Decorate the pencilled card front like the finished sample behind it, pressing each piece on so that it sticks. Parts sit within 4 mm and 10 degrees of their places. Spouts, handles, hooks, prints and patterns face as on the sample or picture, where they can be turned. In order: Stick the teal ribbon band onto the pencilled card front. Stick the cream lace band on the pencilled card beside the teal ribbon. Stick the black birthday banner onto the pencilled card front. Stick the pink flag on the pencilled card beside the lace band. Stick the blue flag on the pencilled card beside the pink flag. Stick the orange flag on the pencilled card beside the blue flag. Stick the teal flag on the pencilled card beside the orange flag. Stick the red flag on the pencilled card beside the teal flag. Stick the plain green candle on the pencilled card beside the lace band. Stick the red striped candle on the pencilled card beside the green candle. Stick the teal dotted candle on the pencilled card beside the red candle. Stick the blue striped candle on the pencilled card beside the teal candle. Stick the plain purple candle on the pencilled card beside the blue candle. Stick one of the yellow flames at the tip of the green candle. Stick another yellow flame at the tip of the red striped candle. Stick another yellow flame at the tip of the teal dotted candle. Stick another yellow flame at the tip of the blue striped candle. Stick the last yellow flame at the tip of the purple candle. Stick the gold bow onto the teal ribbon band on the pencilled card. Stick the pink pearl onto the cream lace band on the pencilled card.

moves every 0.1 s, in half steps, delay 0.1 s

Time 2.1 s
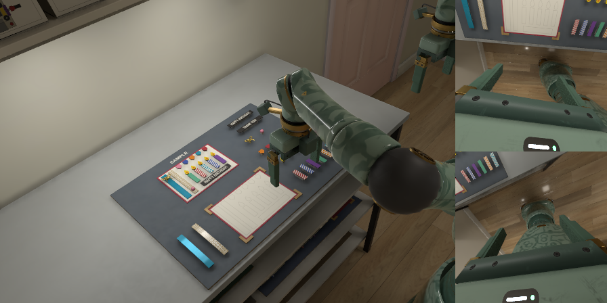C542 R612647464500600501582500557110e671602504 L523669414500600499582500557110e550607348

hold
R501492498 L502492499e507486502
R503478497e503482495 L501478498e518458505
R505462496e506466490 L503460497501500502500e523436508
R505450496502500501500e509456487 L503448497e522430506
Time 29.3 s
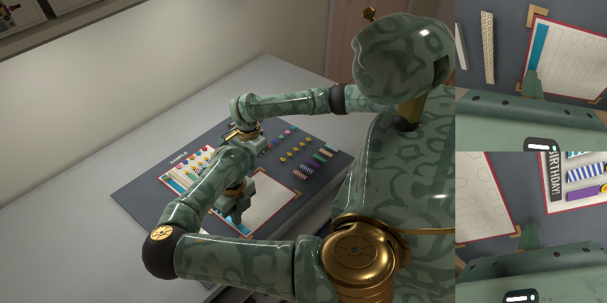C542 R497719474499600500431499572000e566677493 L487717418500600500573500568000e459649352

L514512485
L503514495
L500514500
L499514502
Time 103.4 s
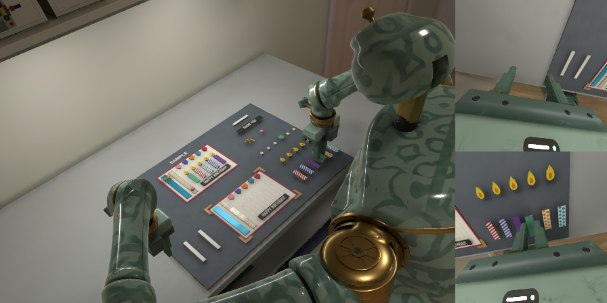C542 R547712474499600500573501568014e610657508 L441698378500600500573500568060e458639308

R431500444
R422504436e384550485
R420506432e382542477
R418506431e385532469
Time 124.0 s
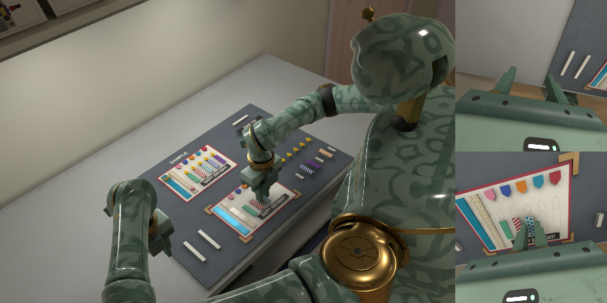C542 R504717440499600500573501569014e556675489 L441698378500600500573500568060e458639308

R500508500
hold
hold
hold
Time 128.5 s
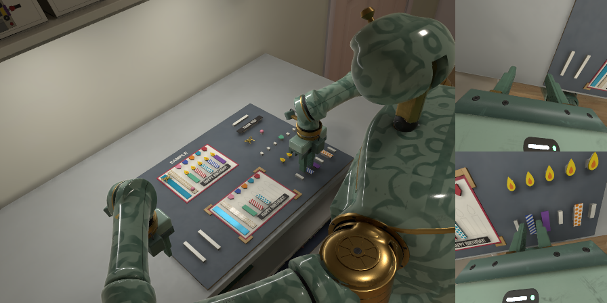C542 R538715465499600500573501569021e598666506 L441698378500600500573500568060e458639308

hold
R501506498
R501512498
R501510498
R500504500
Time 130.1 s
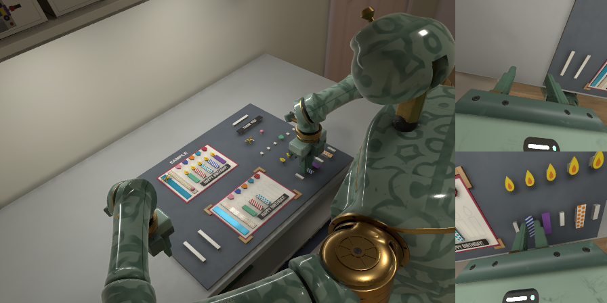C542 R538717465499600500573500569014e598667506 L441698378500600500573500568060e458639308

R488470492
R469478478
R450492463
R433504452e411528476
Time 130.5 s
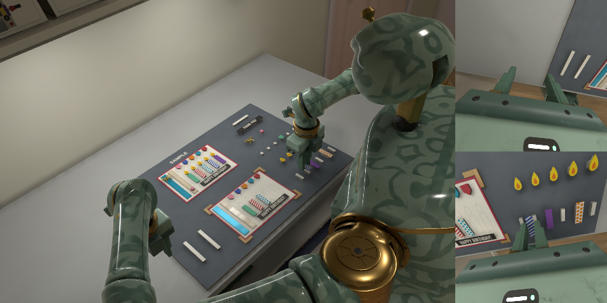C542 R535712463499600500573501569014e592666506 L441698378500600500573500568060e458639308

R424510444e405530467
R426510445e411522464
R436508452e425516466
R448508462
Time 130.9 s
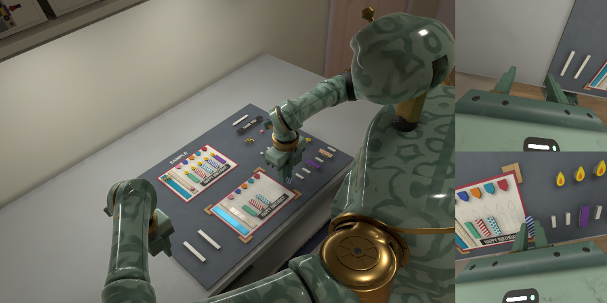C542 R519713452500600500573500569014e572670500 L441698378500600500573500568060e458639308

R459508471
R474510481
R487512487
R494510494
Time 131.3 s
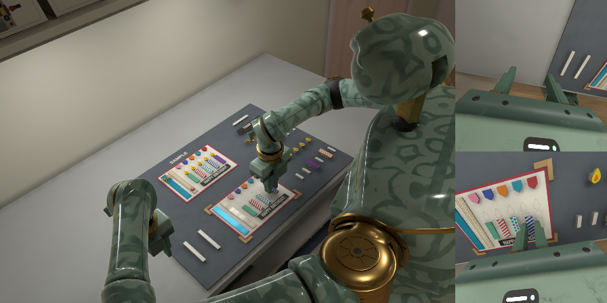C542 R510716445500600500573500569014e562673494 L441698378500600500573500568060e458639308

R497504498499500502500
hold
hold
hold
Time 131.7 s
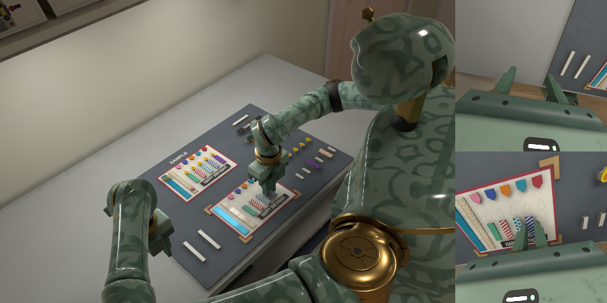C542 R509717445499600500573501569014e562674493 L441698378500600500573500568060e458639308

R502506501
R502512501
R503512499
R501508498
hold
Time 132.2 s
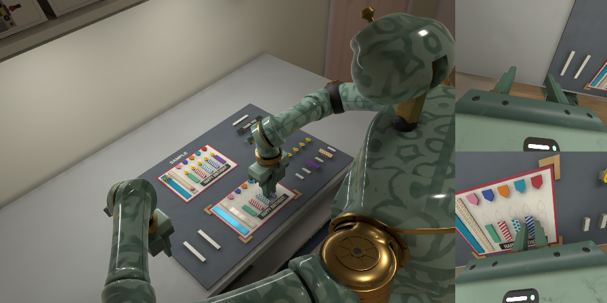C542 R509719445499600500573501569014e563675493 L441698378500600500573500568060e458639308

hold
R500502500500500500503
hold
hold
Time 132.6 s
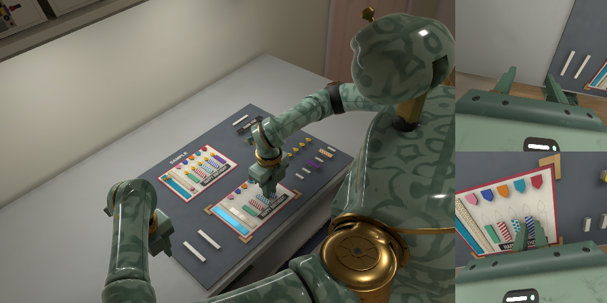C542 R509719445499600500573501568017e563675493 L441698378500600500573500568060e458639308

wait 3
R501492498
R502484501
R509486508
R516494515e520500510
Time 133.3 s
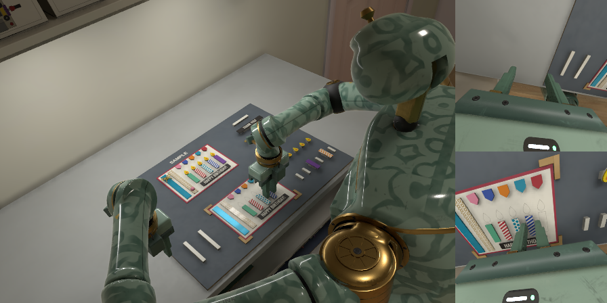C542 R509718445499600500573501569017e562674493 L441698378500600500573500568060e458639308

R514502511
R507506504
R500508500
R500510500
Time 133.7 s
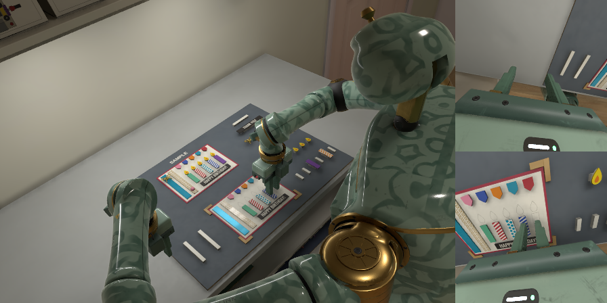C542 R512718447499600500573501569017e565675495 L441698378500600500573500568060e458639308

hold
R500510500
hold
hold
R500498500
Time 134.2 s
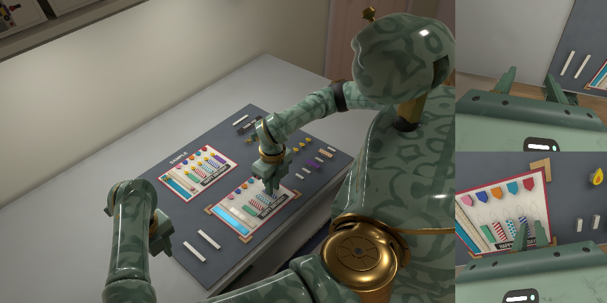C542 R512718447498600500573501569017e566675495 L442698378500600500573500568060e458639308

R502486501
R507472504
R517466511500500500504
R536476525
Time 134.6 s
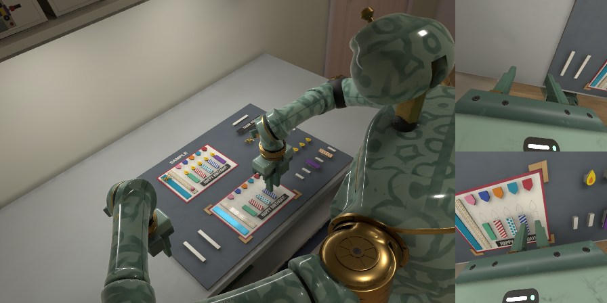C542 R513713448499600500573501568020e566671497 L441698378500600500573500568060e458639308

R557490541e564492529
R577500554e594496532
R584502561e608488531
R582502557e609480527
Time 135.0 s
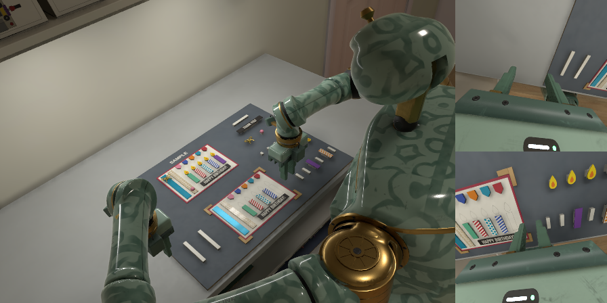C542 R525712457498600500573501568021e578670502 L441698378500600500573500568060e458639308

R574504552501500498500e600476519
R560504543e582476510
R545504534
R529508521
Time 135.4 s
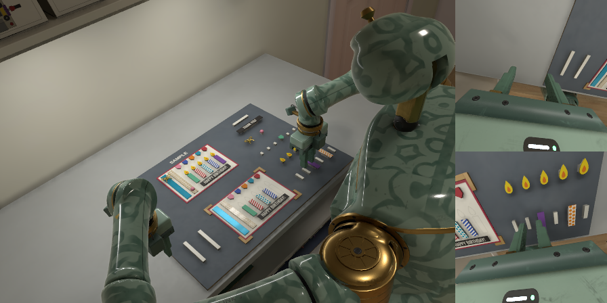C542 R540713468499600500573501569021e599665506 L441698378500600500573500568060e458639308

R519512512
R508510505
R505506503
hold
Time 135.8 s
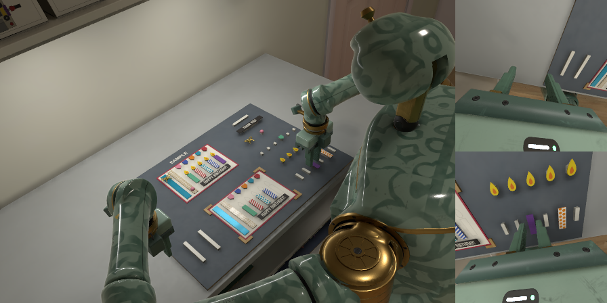C542 R543715470499600500573501569021e606663506 L441698378500600500573500568060e458639308

hold
hold
R501506498
R501510498
R501510498
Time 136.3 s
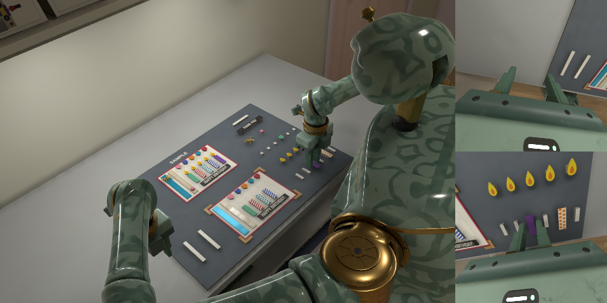C542 R543717470499600500573501569021e606664506 L441698378500600500573500568060e458639308

hold
hold
R500500500500500500492
hold
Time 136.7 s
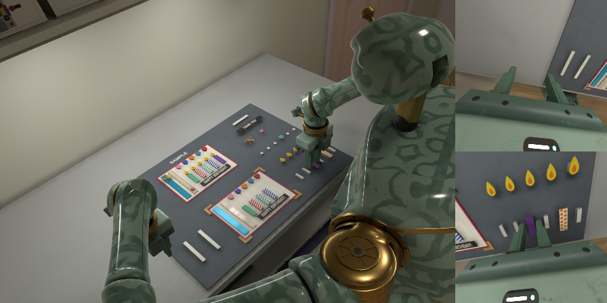C542 R543717470499600500573501569015e606664506 L441698378500600500573500568060e458639308

hold
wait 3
R501492498
R501484498
R497474498
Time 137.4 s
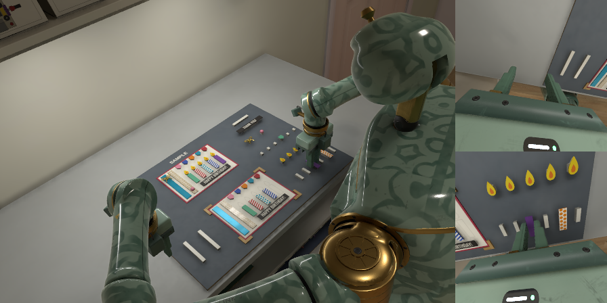C542 R543716470499600500573501569014e606664506 L441698378500600500573500568060e458639308

R488470492
R469480478
R447494464
R430504450
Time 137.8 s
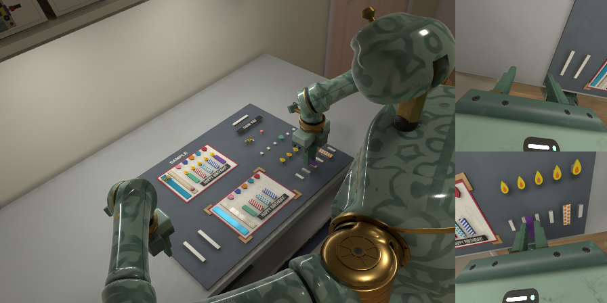C542 R537712466499600500573500568014e596665507 L441698378500600500573500568060e458639308

R422508443
R426508445e402530471
R433508452e418526469
R447508461e437518472
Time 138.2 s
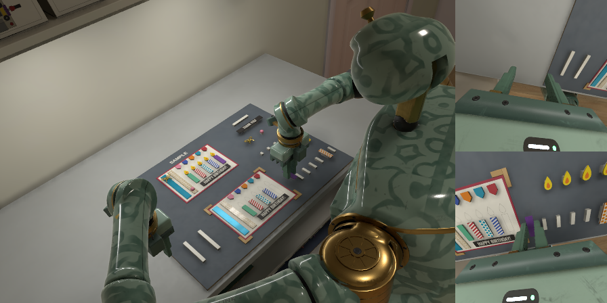C542 R523713456500600500573500568014e580670503 L441698378500600499573500568060e458639308

R460508470e456514476
R472510480
R484512488
R494510494
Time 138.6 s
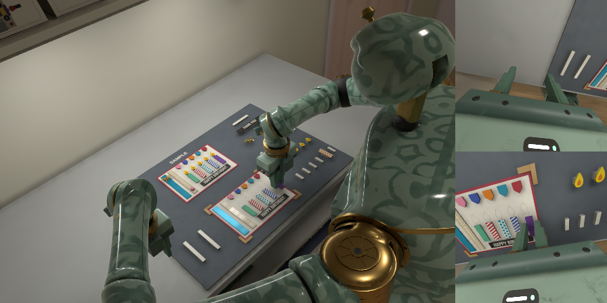C542 R514716450500600500573500568014e568673497 L441698378500600500573500568060e458639308

R499504497
hold
R500500500
hold
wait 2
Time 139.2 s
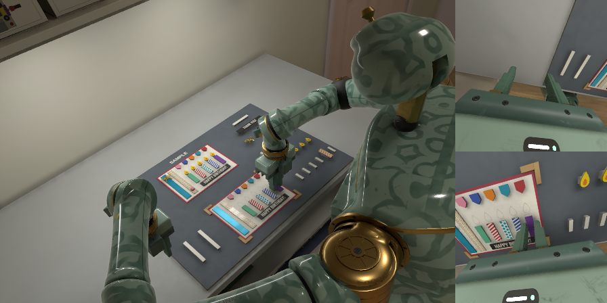C542 R514717450499600500573501568014e568674496 L441698378500600500573500568060e458639308

R503506499
R502512501
R500512500
R500506500
hold
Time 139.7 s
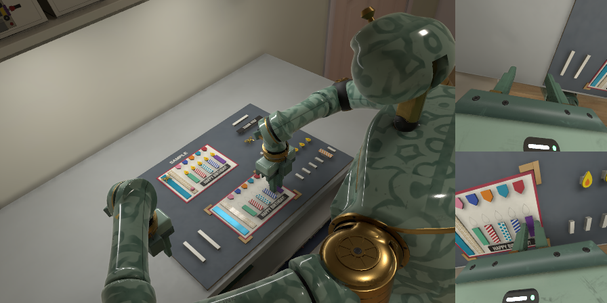C542 R514719450499600500573501568014e569675496 L441698378500600500573500568060e458639308

hold
R501502498500500500503
hold
hold
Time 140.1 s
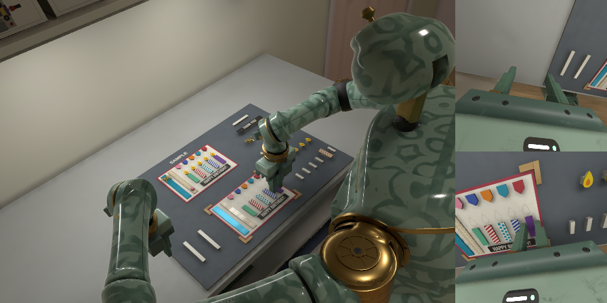C542 R514719450499600500573500569017e569676496 L441698378500600500573500568060e458639308

R500500500
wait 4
R500490500
R502484501
R509486508
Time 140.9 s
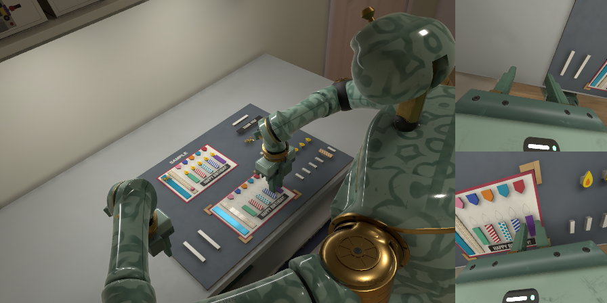C542 R514718450499600500573501569017e569675496 L441698378500600500573500568060e458639308

R517494514
R514502511
R507508504
R500510500
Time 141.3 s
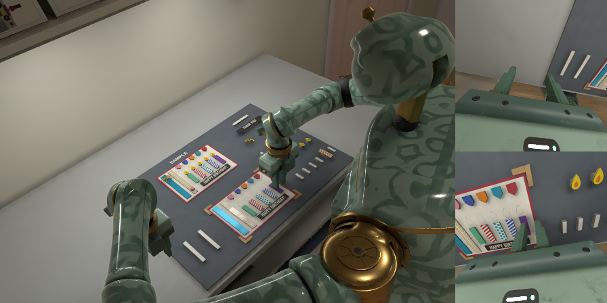C542 R517718452499600500573501568017e572674498 L441698378500600500573500568060e458639308

R500510500
hold
hold
R500498500
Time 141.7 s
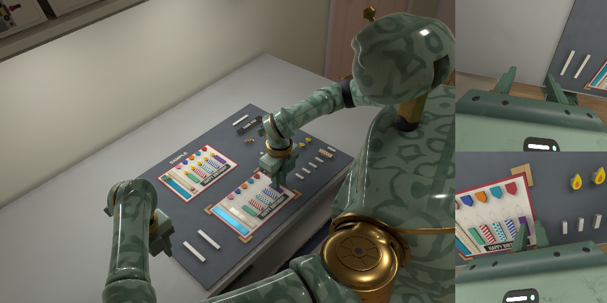C542 R517718452499600500573501569017e572674498 L441698378500600500573500568060e458639308

R502486501
R501472506
R503466514500500500504e502480511
R507476540e525486516
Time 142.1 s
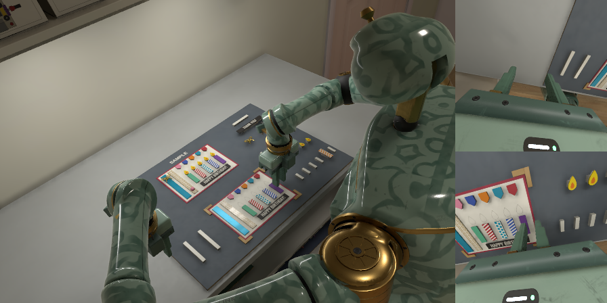C542 R517714453499600500573501569019e571672499 L441698378500600500573500568060e458639308

R511492564e546492520
R515500576e556494520
R515502576
R513504565
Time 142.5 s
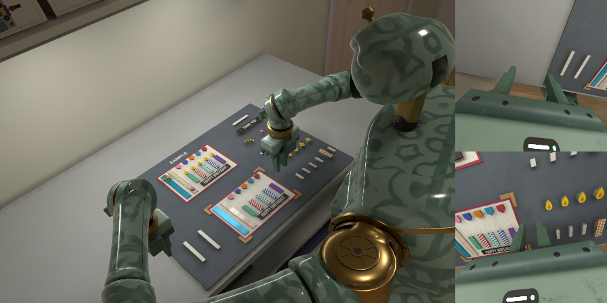C542 R519712466499600500573501568021e579670503 L441698378500600500573500568060e458639308

R510506551
R507510533
R504512519
R503508509
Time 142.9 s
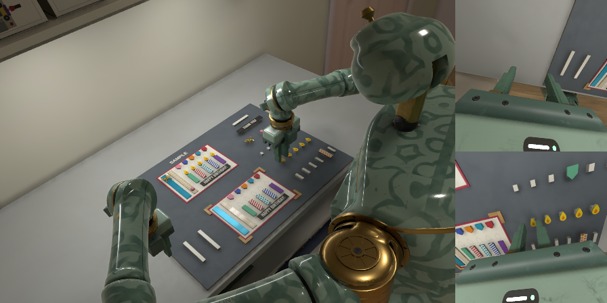C542 R521715476499600500573501568021e588669504 L441698378500600500573500568060e458639308

R501504503
hold
hold
hold
R500506500
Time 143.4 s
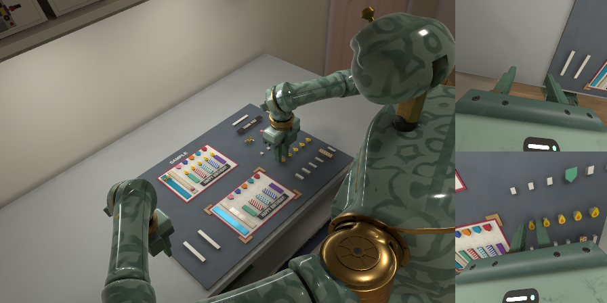C542 R521715477499600500573501568021e588669504 L441698378500600500573500568060e458639308

R501510498
R501510498
hold
hold
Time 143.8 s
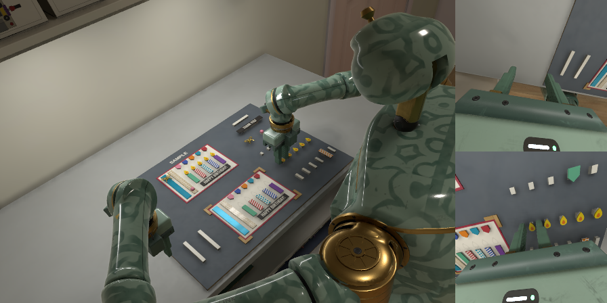C542 R521717477499600500573501568021e588670504 L441698378500600500573500568060e458639308

R502500501502500501491
hold
hold
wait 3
R500492500
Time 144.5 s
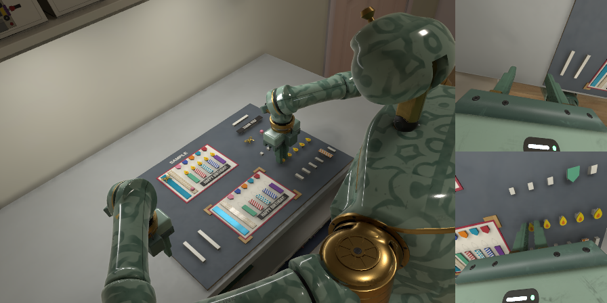C542 R521717477499600501573501568013e588670504 L441698378500600500573500568060e458639308

R498484499
R496472495
R491468485
R472478466
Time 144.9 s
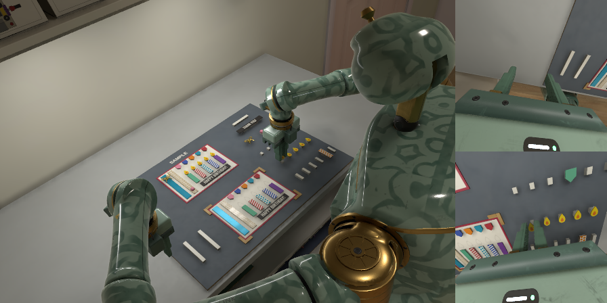C542 R520713476499600501573501568013e587668504 L441698378500600500573500568060e458639308

R455492445e434512481
R439502428e415520469
R431506418e406518458
R427508413e404514453
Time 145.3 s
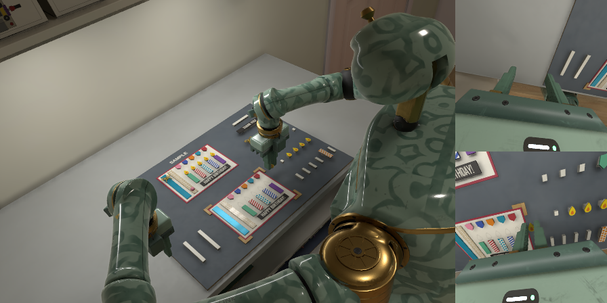C542 R510712464499600501573500568013e574670501 L441698378500600499573500568060e458639308

R429508414e409510446
R435506420e421508445
R443504430499500502500e435506446
R456506443e451508454
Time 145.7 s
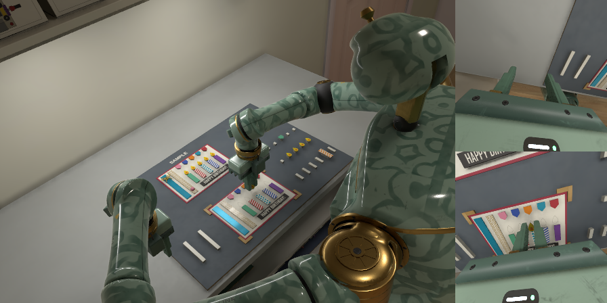C542 R495713446500600501573500568013e554672490 L441698378500600500573500568060e458639308

R466508457e464508463
R475510472e480510473
R485510483
R495508492
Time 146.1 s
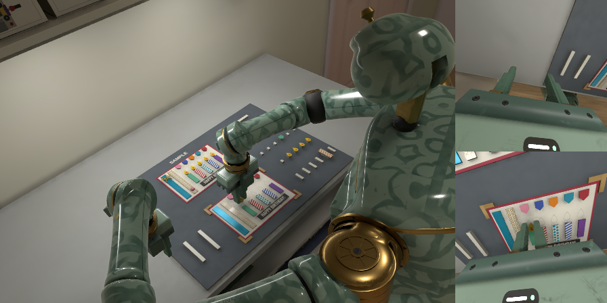C542 R488716438499600500573500568013e546673481 L441698378500600500573500568060e458639308

R499506497
hold
hold
hold
R502506501
